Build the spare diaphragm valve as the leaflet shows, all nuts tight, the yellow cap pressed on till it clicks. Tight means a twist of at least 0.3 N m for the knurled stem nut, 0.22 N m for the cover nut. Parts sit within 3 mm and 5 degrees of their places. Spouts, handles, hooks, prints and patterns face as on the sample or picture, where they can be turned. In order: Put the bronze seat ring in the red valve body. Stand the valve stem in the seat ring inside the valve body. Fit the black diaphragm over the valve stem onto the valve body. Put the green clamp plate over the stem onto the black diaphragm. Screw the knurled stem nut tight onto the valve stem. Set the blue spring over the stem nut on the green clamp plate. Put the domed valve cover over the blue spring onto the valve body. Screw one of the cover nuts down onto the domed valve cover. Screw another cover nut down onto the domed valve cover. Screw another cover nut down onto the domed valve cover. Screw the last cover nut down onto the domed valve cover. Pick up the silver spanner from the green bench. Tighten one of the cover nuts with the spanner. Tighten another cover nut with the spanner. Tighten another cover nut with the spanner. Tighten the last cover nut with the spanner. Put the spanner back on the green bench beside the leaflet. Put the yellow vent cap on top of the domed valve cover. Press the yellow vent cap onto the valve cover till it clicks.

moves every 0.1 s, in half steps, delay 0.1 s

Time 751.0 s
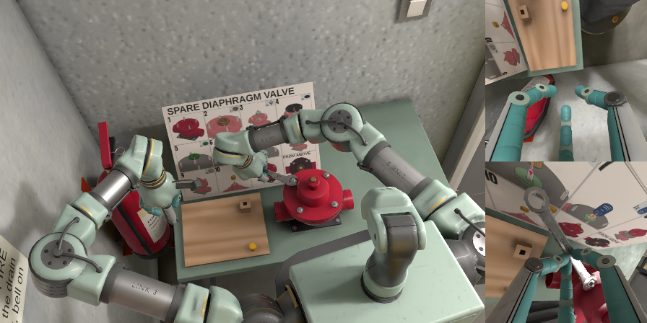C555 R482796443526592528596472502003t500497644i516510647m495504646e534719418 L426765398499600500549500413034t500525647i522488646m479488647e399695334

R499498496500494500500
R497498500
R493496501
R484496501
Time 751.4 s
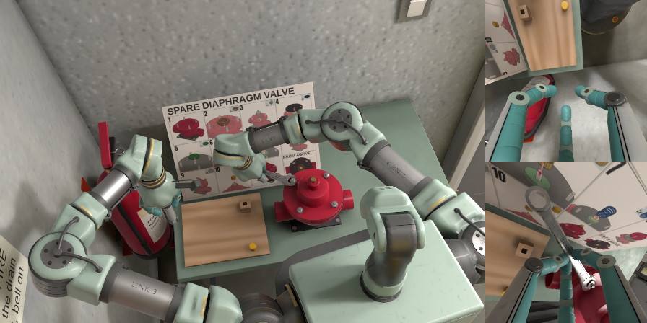C555 R481796442524592529596473506003t500496644i515510647m494503646e534719418 L426765398499600500549500413034t500525647i522488646m479488647e399695334

R479494504
R470492504
R469482505
R477450502
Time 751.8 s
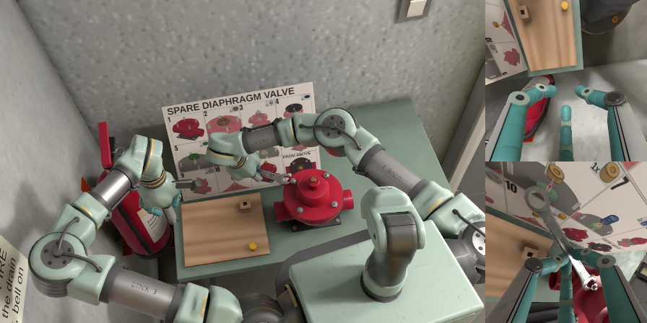C555 R477795443525592529596472506003t500496644i516510647m495503646e530720415 L426765398499600500549500413034t500525647i522488646m479488647e399695334

R490416501
R501384499501504501500
R511380497500514500500
R541406494499550501500
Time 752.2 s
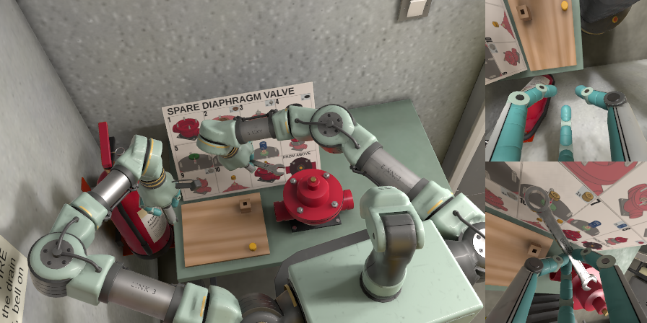C555 R474781444525592530596473505003t500496644i516510647m495503646e528713413 L426765398499600500549500413034t500525647i522488646m479488647e399695334

R571442493497588503500e521480513
R596474494496616504500 L501498499
R606490496496626504500
R610498494496626504500
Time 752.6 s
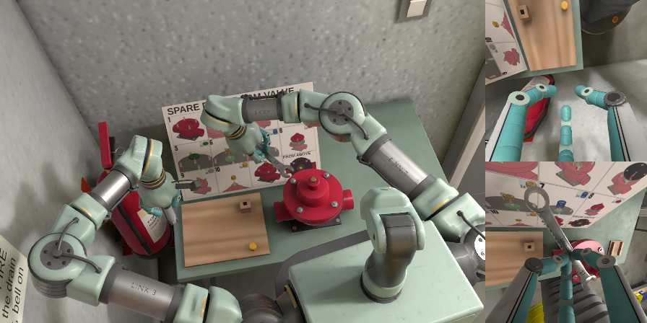C555 R486771443534593513587474458003t500496644i516510647m495503646e532706415 L425765398499600500549500413034t500525647i522488646m479488647e399695334

R611498491498626504500
R612498490500626506500
R612496490501628504500
R612498490501628504500e660548555
